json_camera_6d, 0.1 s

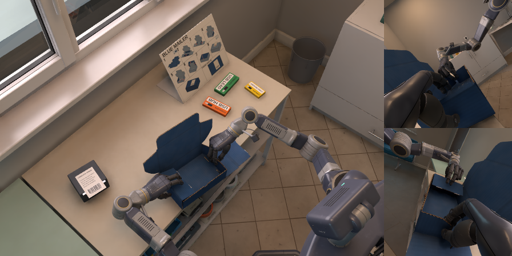R 103 137 1615, -17 80 57, -88 14 -46, 0, tips 15 40 124, 24 53 125, 6 54 125, -10 43 57, -21 42 52. L -70 236 1518, 48 16 86, -61 77 20, 53, tips 15 -13 124, 24 -82 125, 6 -81 125, -10 -40 66, -21 -39 59. Base. Camera 1458, 1 -56 -83
{"right": {"position": [0.103, 0.137, 1.615], "rotation": [0.452, 0.578, -0.680, -0.876, 0.141, -0.462], "gripper": 0.000, "thumb": [0.015, 0.040, 0.124], "index": [0.024, 0.053, 0.125], "middle": [0.006, 0.054, 0.125], "ring": [-0.010, 0.043, 0.057], "little": [-0.021, 0.042, 0.052]}, "left": {"position": [-0.070, 0.236, 1.518], "rotation": [0.633, 0.618, -0.467, -0.608, 0.770, 0.195], "gripper": 0.053, "thumb": [0.015, -0.013, 0.124], "index": [0.024, -0.082, 0.125], "middle": [0.006, -0.081, 0.125], "ring": [-0.010, -0.040, 0.066], "little": [-0.021, -0.039, 0.059]}, "base": [0.000, 0.000, 0.000]}

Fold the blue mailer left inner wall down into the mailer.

{"right": {"position": [0.104, 0.144, 1.620], "rotation": [0.455, 0.560, -0.692, -0.878, 0.149, -0.456], "gripper": 0.000, "thumb": [0.016, 0.045, 0.123], "index": [0.023, 0.048, 0.124], "middle": [0.006, 0.051, 0.123], "ring": [-0.011, 0.043, 0.057], "little": [-0.021, 0.042, 0.052]}, "left": {"position": [-0.069, 0.237, 1.520], "rotation": [0.648, 0.608, -0.459, -0.623, 0.770, 0.140], "gripper": 0.049, "thumb": [0.015, -0.016, 0.124], "index": [0.024, -0.080, 0.125], "middle": [0.006, -0.079, 0.125], "ring": [-0.010, -0.040, 0.067], "little": [-0.021, -0.039, 0.060]}, "base": [0.000, 0.000, 0.000]}
